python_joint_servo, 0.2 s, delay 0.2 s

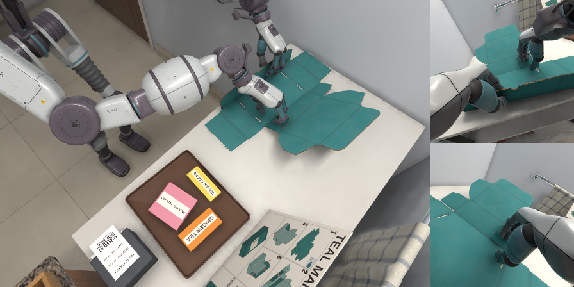R joints 65 0 -67 74 -3 -72 72, 790 235 36, 23 7 -97, 97 -6 22, 39, tips 22 27 153, 30 87 154, 6 87 154. L joints 26 48 -10 99 56 -53 11, 683 395 38, 6 -26 -96, -99 9 -9, 0, tips 22 -57 150, 29 -72 153, 6 -77 153. Torso joints 515. Base. Camera 914 -289 820, -25 37 -89, 83 55 0
right.servo_j([1.132, -0.007, -1.163, 1.288, -0.046, -1.253, 1.261])
right.gripper.move(0.039)
right.move_thumb(0.022, 0.027, 0.153)
right.move_index(0.030, 0.087, 0.154)
right.move_middle(0.006, 0.087, 0.154)
left.servo_j([0.449, 0.831, -0.166, 1.734, 0.983, -0.931, 0.185])
left.gripper.move(0.000)
left.move_thumb(0.022, -0.057, 0.150)
left.move_index(0.029, -0.072, 0.153)
left.move_middle(0.006, -0.077, 0.153)
torso.move(0.515)
base.move(0.000, 0.000, 0.000)

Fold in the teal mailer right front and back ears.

right.servo_j([1.126, 0.008, -1.151, 1.374, -0.036, -1.319, 1.249])
right.gripper.move(0.040)
right.move_index(0.030, 0.088, 0.155)
right.move_middle(0.006, 0.088, 0.154)
left.servo_j([0.454, 0.825, -0.175, 1.720, 0.980, -0.934, 0.182])
left.move_thumb(0.026, -0.083, 0.137)
left.move_index(0.029, -0.051, 0.145)
left.move_middle(0.007, -0.068, 0.150)
torso.move(0.514)
